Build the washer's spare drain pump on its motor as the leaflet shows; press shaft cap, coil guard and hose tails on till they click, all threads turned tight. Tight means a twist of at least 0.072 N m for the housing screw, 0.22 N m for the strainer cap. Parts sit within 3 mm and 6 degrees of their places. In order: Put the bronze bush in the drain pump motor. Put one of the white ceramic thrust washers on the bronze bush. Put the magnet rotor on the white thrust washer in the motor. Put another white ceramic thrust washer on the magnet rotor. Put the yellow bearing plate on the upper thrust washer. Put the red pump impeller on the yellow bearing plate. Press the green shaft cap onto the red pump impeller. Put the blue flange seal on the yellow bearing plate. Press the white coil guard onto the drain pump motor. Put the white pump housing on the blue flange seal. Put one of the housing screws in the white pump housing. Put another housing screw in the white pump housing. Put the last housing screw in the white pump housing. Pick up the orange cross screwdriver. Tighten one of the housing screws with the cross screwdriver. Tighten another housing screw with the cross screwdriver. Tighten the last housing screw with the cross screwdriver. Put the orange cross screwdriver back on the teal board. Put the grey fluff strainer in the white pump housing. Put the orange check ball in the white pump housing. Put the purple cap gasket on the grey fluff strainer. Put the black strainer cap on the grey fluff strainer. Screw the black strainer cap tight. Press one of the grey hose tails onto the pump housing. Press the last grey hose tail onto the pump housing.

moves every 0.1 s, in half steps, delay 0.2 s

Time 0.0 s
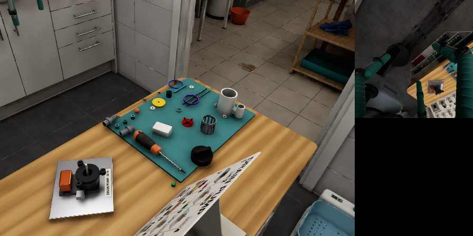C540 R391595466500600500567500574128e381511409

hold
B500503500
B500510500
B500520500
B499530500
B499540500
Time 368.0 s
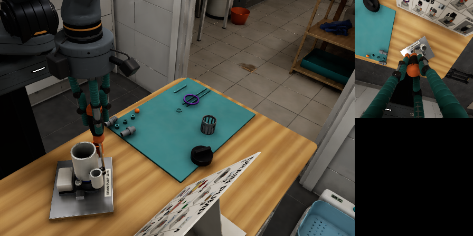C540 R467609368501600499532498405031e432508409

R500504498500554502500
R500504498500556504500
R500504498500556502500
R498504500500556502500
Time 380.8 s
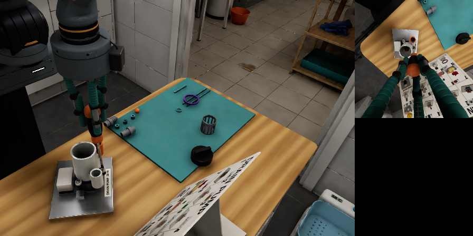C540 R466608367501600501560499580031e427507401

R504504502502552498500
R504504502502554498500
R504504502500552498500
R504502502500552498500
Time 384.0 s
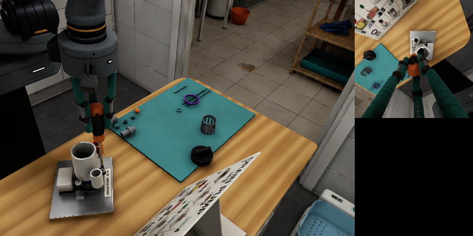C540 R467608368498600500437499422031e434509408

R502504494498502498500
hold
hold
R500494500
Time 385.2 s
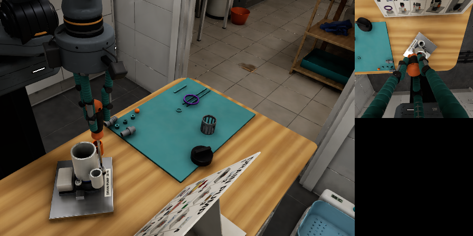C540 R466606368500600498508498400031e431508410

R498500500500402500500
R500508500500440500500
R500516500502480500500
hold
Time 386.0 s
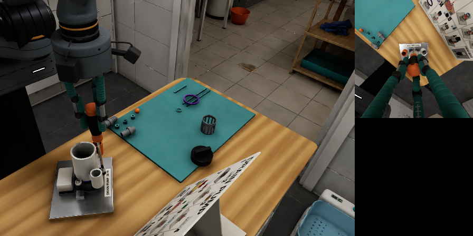C540 R466608368502600500576498435031e429507407

R500502500500522502500
R500502498500542502500
R500502500500552502500
R500502500500554502500
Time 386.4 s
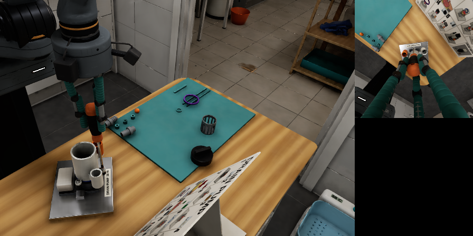C540 R466608369502600499569498427031e429507408

R500502500498552502500
R500502500500552502500
R500502498500554502500
R502502498500554502500
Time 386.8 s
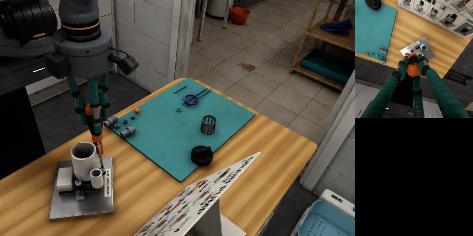C540 R466608369501600499535498406031e430507409

R502502500498552502500
R500502500498552500500
R500502500500552500500
R502502498500552500500
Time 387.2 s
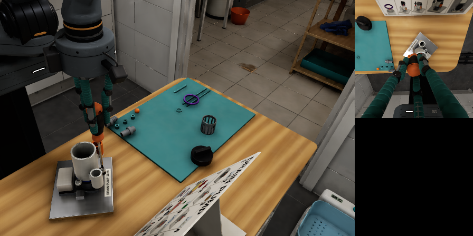C540 R466608369500600498495499400031e431508409

R502502498500552502500
R502502498500552500500
R500502498498554500500
R500502498498554500500
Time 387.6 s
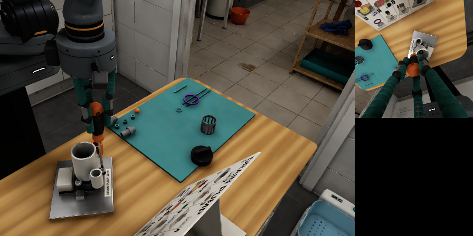C540 R466608368499600499457499410031e432508409

R500502498498552500500
R502502498500548500500
R502502498500530500500
hold
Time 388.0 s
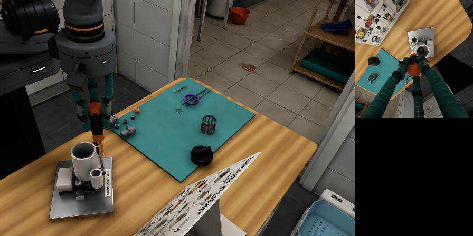C540 R466608368499600499425499433031e433509410

hold
R500494500498500500500
R500488500498492500500
R500488502498454500500
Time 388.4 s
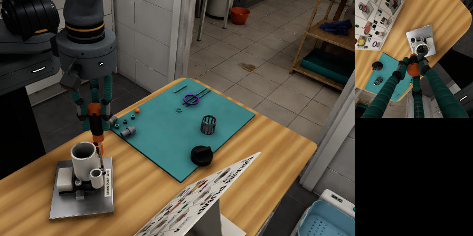C540 R466608368499600500420499440031e433509409

R498494504500414500500
R498500502500396500500
R498500500500394500500
R498500498500394500500e496498502
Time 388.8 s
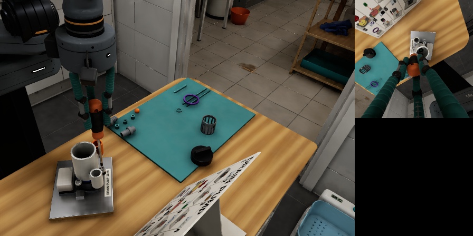C540 R466606369499600498453498412031e432508410

R498500500500394500500
R498500502500392500500
R498500498500400500500
R498508498500440500500
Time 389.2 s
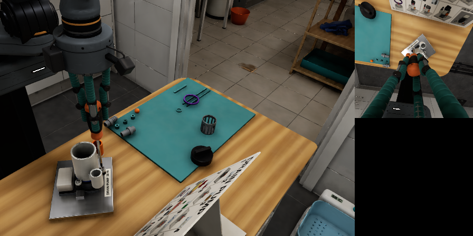C540 R466607369501600498533498406031e431508410

R498514500500480500500
R500510500
R500508500500500500500
hold
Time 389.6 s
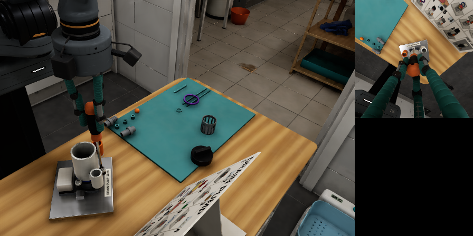C540 R465608369501600498565498424031e430507409

hold
R502508500500524500500
R502508500500546500500
R502510500500554500500
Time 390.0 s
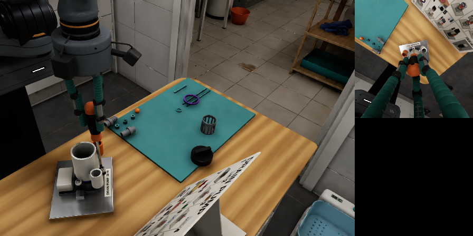C540 R465608369501600498564498423031e430507409

R502510500500556500500
R502510500500556498500
R502510500500554500500
R504510498500556500500
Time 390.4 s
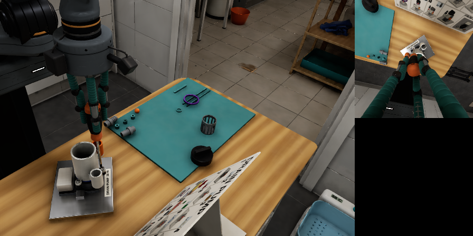C540 R466608369500600498529498404031e431508409

R504510498500556500500
R502510498500554498500
R502510498498556498500
R504510498498556500500
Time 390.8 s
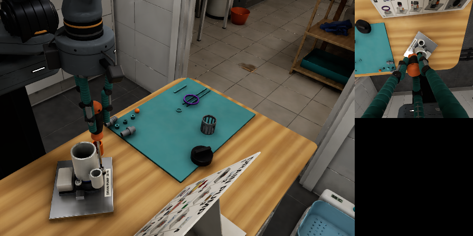C540 R466608369499600499488499401031e432508410

R504510498498554500500
R502510496498554500500
R502510496498556498500
R502510496498556500500
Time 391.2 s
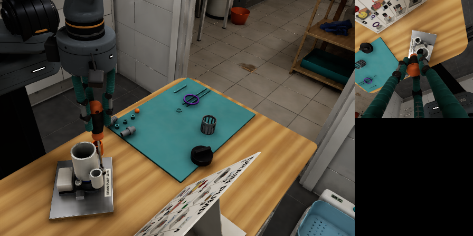C540 R466608369499600499450498413031e433509410

R502510496498552500500
R500510496498532500500
hold
hold
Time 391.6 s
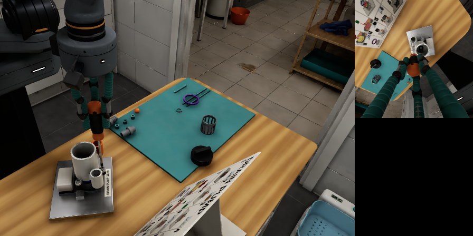C540 R466608369498600500421499438031e433509410

R500500498498502500500
R500492500498494500500
R500490502498456500500
R498494502498414500500
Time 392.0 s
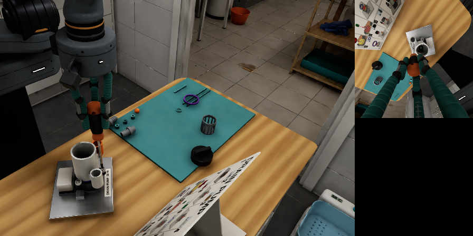C540 R466607368499600499421498439031e433509410

R498498500500396500500
R498500500502394500500
R496500500500394500500
R496498500500394498500
